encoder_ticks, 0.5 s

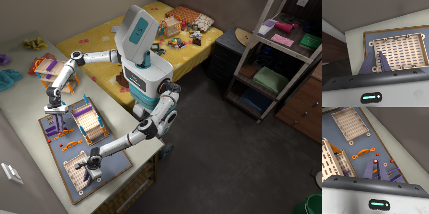R joints 90 41 -97 73 -80 52 -16, 663 -193 123, 39 38 -84, 70 -72 1, 15. L joints 97 21 -124 57 -81 43 32, 720 205 66, 47 -5 -88, -10 -99 0, 27. Torso joints 349. Base. Camera 650 701 1218, -44 -41 -80, -70 71 3
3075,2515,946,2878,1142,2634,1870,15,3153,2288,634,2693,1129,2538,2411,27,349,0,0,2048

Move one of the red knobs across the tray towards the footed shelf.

2976,2665,1005,2929,1266,2690,1502,0,3153,2288,634,2693,1128,2538,2411,27,349,0,0,2048
